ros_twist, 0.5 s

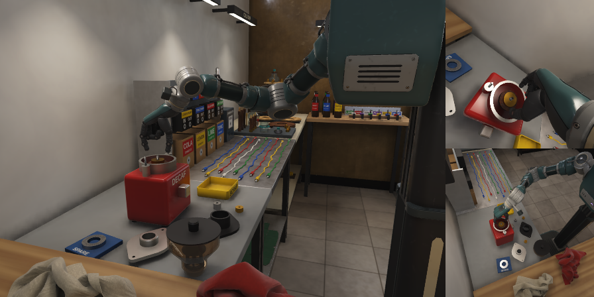R 591 -141 937, 1 0 -100, 100 0 1, 37, tips 15 11 124, 15 82 126, 6 43 74, -10 41 66, -21 39 59. Base. Camera 100 677 1167, 31 -92 -25, -95 -32 -1

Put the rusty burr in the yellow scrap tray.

twist: {linear: {x: -0.002, y: 0.003, z: -0.041}, angular: {x: 0.00, y: 0.00, z: 0.00}}
gripper: {position: 0.037}
thumb: {thumb_x: 0.000, thumb_y: 0.000, thumb_z: 0.000}
index: {index_x: 0.000, index_y: 0.000, index_z: 0.000}
middle: {middle_x: 0.000, middle_y: 0.000, middle_z: 0.000}
ring: {ring_x: 0.000, ring_y: 0.000, ring_z: 0.000}
little: {little_x: 0.000, little_y: 0.000, little_z: 0.000}
cmd_vel: {linear: {x: 0.000, y: 0.000}, angular: {z: 0.000}}
